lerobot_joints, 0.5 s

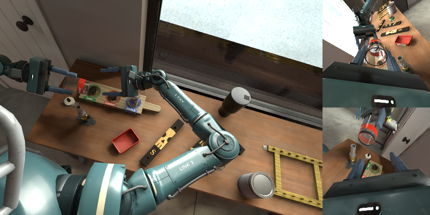R joints 83 65 -92 105 -24 46 -119, 448 -124 194, 5 95 -31, 81 15 57, 75. L joints 68 46 -70 115 122 -36 85, 406 -21 226, -1 -96 -28, -65 22 -73, 54. Torso joints 289. Base. Camera 65 -269 783, 45 -11 -89, 4 -99 14
{"right_j1.pos": 82.7, "right_j2.pos": 64.7, "right_j3.pos": -91.6, "right_j4.pos": 105.1, "right_j5.pos": -23.7, "right_j6.pos": 46.4, "right_j7.pos": -119.4, "right_grip.pos": 68, "left_j1.pos": 68.2, "left_j2.pos": 46.1, "left_j3.pos": -70.4, "left_j4.pos": 114.9, "left_j5.pos": 122.2, "left_j6.pos": -35.8, "left_j7.pos": 84.8, "left_grip.pos": 49, "t1.pos": 289.3, "forward.pos": 0.0, "left.pos": 0.0, "turn_left.pos": 0.0}

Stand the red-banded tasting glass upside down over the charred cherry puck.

{"right_j1.pos": 69.7, "right_j2.pos": 59.4, "right_j3.pos": -83.0, "right_j4.pos": 104.0, "right_j5.pos": -6.4, "right_j6.pos": 45.6, "right_j7.pos": -139.5, "right_grip.pos": 68, "left_j1.pos": 47.6, "left_j2.pos": 45.8, "left_j3.pos": -53.1, "left_j4.pos": 106.0, "left_j5.pos": 141.0, "left_j6.pos": -42.6, "left_j7.pos": 56.9, "left_grip.pos": 46, "t1.pos": 290.4, "forward.pos": -0.1, "left.pos": -0.2, "turn_left.pos": 0.0}
